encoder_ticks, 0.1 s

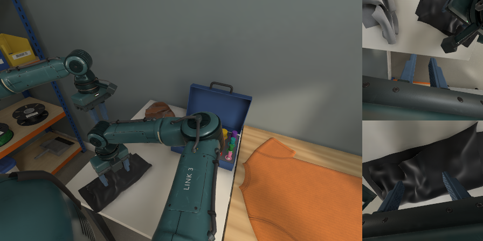R joints 94 -3 -108 95 92 -71 31, 347 90 30, 1 0 -100, 92 -40 1, 77. L joints 87 47 -73 105 95 -101 -37, 444 191 185, 0 -9 -100, -99 11 -1, 26. Torso joints 364. Base. Camera 78 -235 605, 73 24 -64, 35 -93 5
3118,2016,814,3129,3095,1238,2396,77,3043,2587,1216,3247,3131,901,1622,26,364,0,0,2048

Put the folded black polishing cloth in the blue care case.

3112,2013,810,3125,3090,1241,2395,64,3043,2587,1216,3247,3131,901,1622,26,364,0,0,2048
